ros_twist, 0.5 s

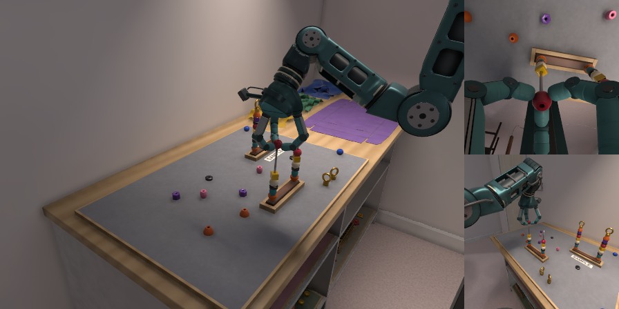R 381 96 176, 0 -1 -100, -34 -94 1, 19, tips 0 -18 136, 15 9 136, -15 9 136. Base. Camera 52 737 510, 52 -73 -44, -81 -59 2

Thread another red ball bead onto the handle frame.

twist: {linear: {x: 0.000, y: -0.001, z: -0.081}, angular: {x: 0.00, y: 0.00, z: 0.00}}
gripper: {position: 0.004}
thumb: {thumb_x: 0.000, thumb_y: 0.000, thumb_z: 0.000}
index: {index_x: 0.000, index_y: 0.000, index_z: 0.000}
middle: {middle_x: 0.000, middle_y: 0.000, middle_z: 0.000}
cmd_vel: {linear: {x: 0.000, y: 0.000}, angular: {z: 0.000}}
